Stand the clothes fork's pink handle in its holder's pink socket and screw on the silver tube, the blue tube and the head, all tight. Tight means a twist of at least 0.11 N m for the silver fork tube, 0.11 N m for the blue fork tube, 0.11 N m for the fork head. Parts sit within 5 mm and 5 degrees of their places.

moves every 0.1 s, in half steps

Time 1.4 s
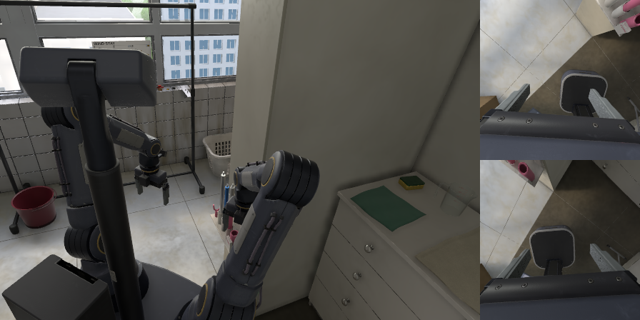C533 R515689433500600500590500456110e529585371 L431697481500600500590500456110e397588432

R499498498 L499498498
R499494498 L499492498
R499480498e500482500 L501480497e500482500
R501464497e500464500 L501464497e501464502
R501454497e500456500 L499454498e501456502
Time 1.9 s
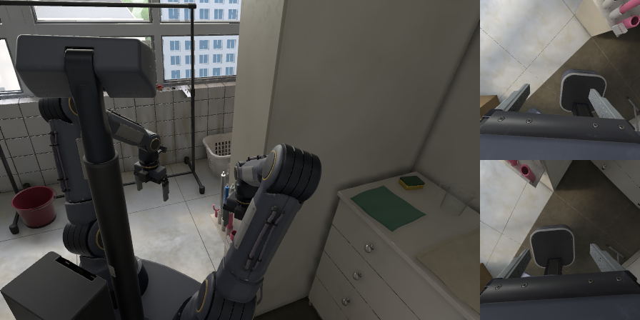C533 R515684433500600500590500456110e529581370 L431692481500600500590500456110e397584432

R499456498e500458500 L499456498e500458500
R500462500e500460504 L501462497e502460503
R499478498e501472506 L501478497e503472505
R501492497 L499492498
hold
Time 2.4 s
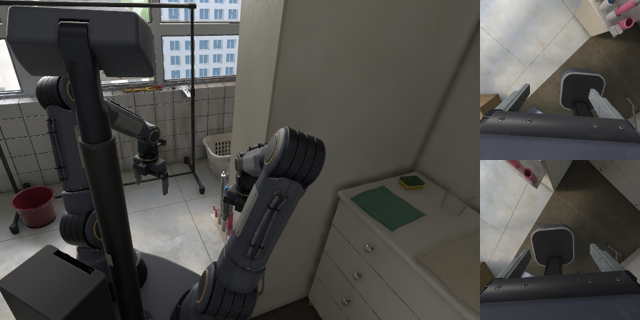C533 R515677433500600500590500457110e529572371 L431685481500600500590500456110e397575432

hold
hold
hold
B499502498
B498508490
B496516480
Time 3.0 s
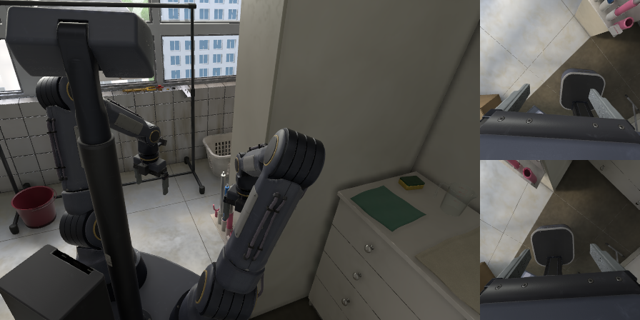C533 R514677432500600500589500455110e527572370 L431685482500600500589500455110e396575433

B494525470
B492533460
B491540451
B490547443
B489554435
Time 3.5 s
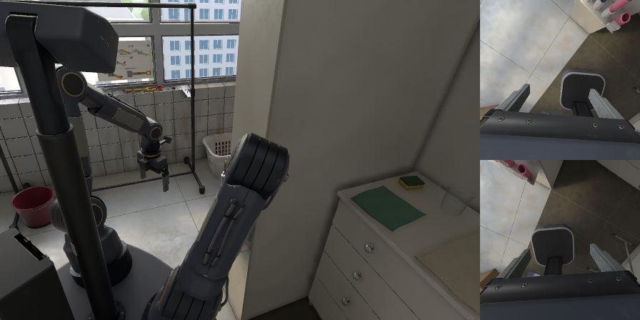C533 R506677426500600500581500441110e508572363 L432685489500600500581500441110e390575446

B488558430
B487560427
B487563424
B487566421
B487564423
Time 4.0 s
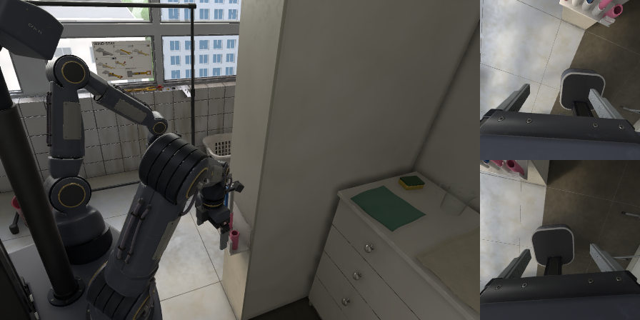C533 R490677419500600500563500423110e473573358 L435685499500600500563500422110e383576472

B487563423
B488561425
B489556432
B489554436
B490547443
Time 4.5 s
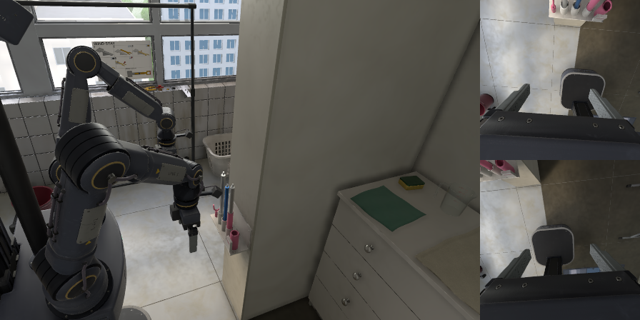C533 R471677418500600500537500407110e440573362 L442685510500600500537500407110e384576496

B491540451
B492533460
B494524470
B496515481
B498508491
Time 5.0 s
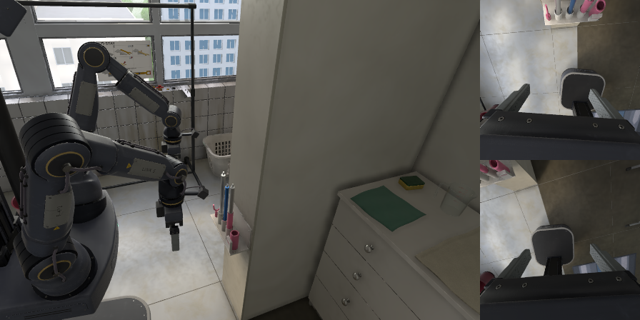C533 R462677418500600500524500403110e423572368 L446685514500600500524500403110e387576509

hold
hold
hold
hold
R505504502502492495460 L503506501500504496460
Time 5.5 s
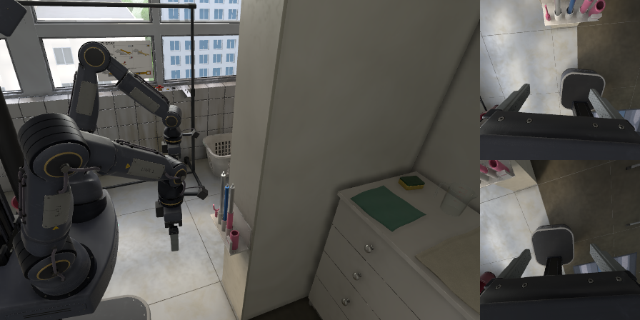C533 R462677419500600500524500403110e423572368 L446685514500600500523500403110e386575509

R517512502503480489460 L508516502502508492460
R528522505506468483460 L515530506504512486460
R535528510510460476500 L523540508504514479460
R539532517515458473460 L526546509502514476460
R540532521517458474460 L525546507502514476463
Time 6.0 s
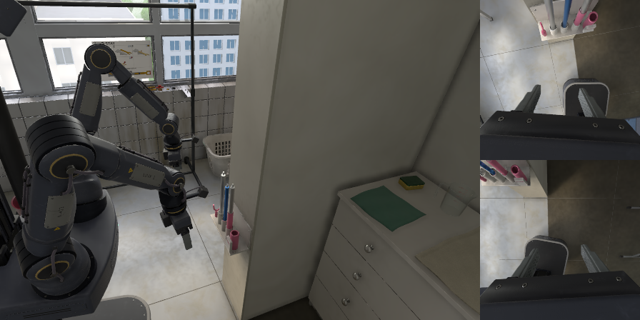C533 R470684421516598510552500415071e426574369 L451694516515599501513499401065e390578511

R538532527517462474467 L525548507504512475500
R536530530518466476500 L526544506502510476500
R532530537521470477500 L527544508501510474500
R532530540524472477500 L526546509501508474500
R527530544525476479500 L526546509501504474500
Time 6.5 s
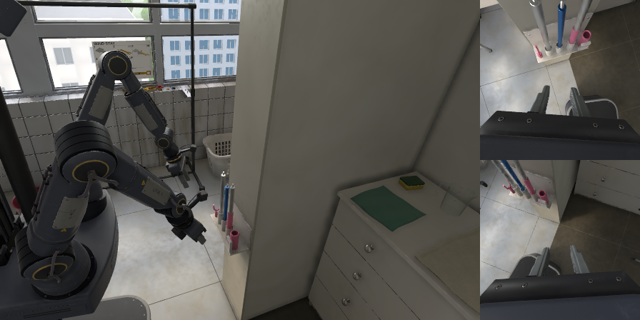C533 R480693431530589536577500436038e435578372 L459708518538593501503500400037e400584517

R525530548524480482500 L525544507500504475500
R524530555527484483500 L525544507500502475500
R524528558527486483500 L526544509501500474500
R522528559526490481500 L526544509501498474500
R520528560527496483500 L526544509500496475500
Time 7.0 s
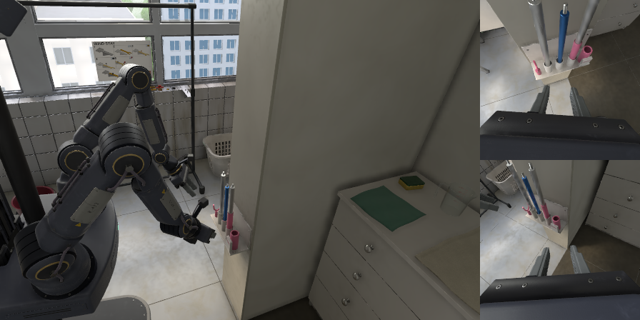C533 R486700445535573558585500448038e447586390 L466719520557582500501500400037e414597523

R519528565525500483500 L524542510501494477500
R518528568525502483500 L524542510502492476500
R515528574527504483500 L526544509501490474500
R514526577527508483500 L524542510502490476500
R513528580527514483500 L524542510504488475500
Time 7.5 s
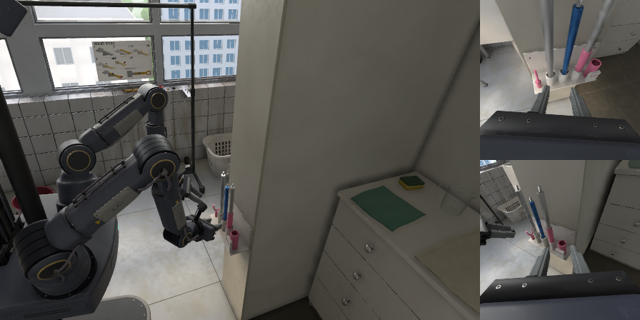C533 R492710467547548574584499446038e456604410 L474733524575565507509500400037e426617529

R511526581527516483500 L524542510504486475500
R510526586526520481500 L523544512504484475500
R507526590523524480500 L523542512504482475500
R506526591521526481500 L520540512505480476500
R505524587521528481500 L518538511506480478500
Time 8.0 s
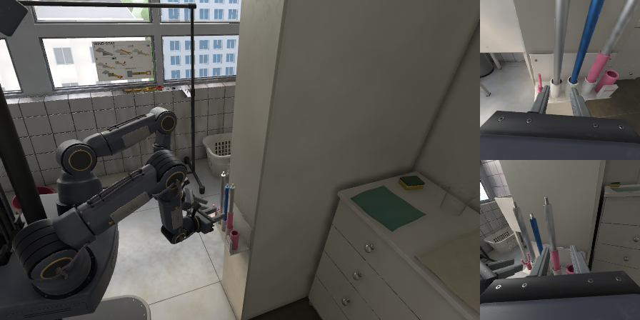C533 R495717491568521570572499431038e455629431 L480746527586546522525500403037e432642532

R501518566516524484500 L514528508505484484500
R499510542510516490500 L509516504503488489500
R498504522506508494500 L504506500
L499502498502498499500
hold
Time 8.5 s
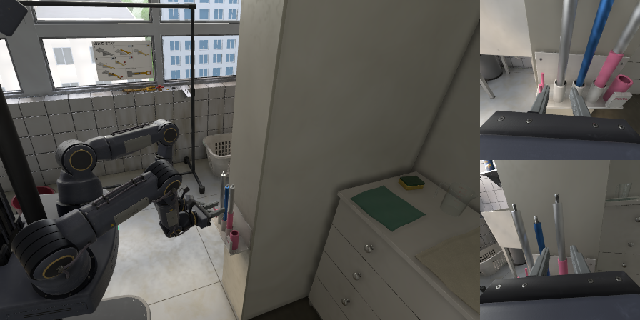C533 R495720502578508562562500422038e451641439 L483750529587537531534500406037e433653531

hold
hold
hold
R498496497 L499496498
L498496497
hold
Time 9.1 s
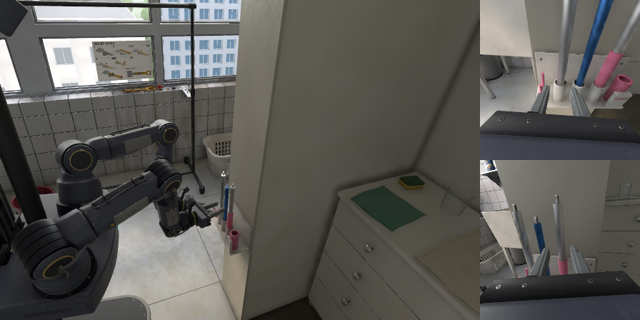C533 R495720501578508562562500422038e451641439 L482750529587538531534500406037e433653531

hold
hold
R511500507 L514500504
R526502517 L531506510
R543508531 L552512514
R558510541 L568514519
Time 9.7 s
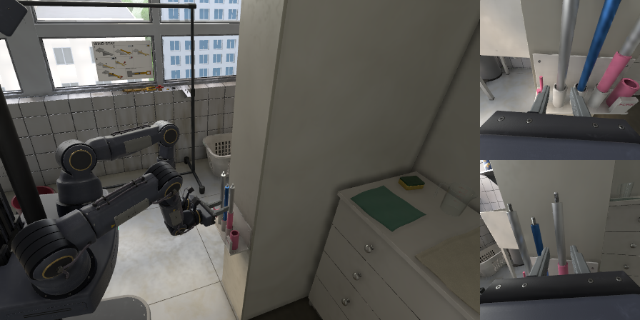C533 R501721506578508562562500422038e451644439 L489752531587537531534500406037e434654530

R556508537 L566512520
R545506530 L551508517
R528504521 L533504509
R516500512 L519500505
hold
